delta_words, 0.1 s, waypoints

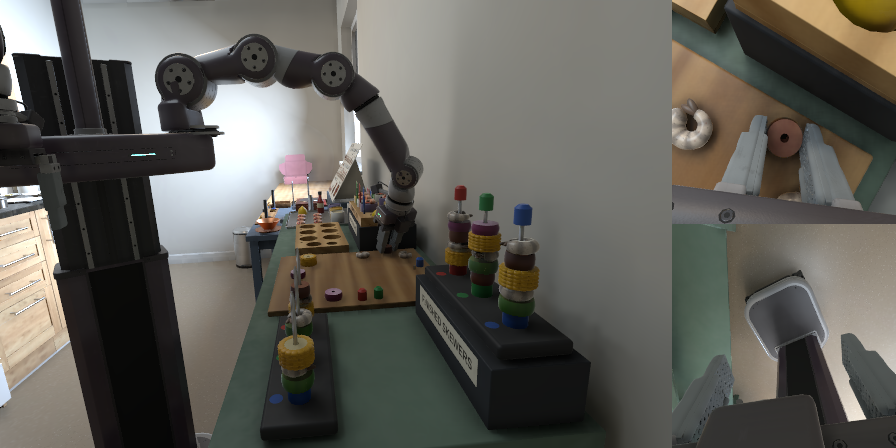R -423 86 451, 0 100 0, -94 0 -34, 94. L 126 286 939, -17 91 37, 91 0 41, 30. Base. Camera 317, -1 23 97, 100 4 0

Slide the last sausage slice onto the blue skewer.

R right 0 tipaway 0 L left 4 up 16 near 11 tipaway 0 close 4 B500500500
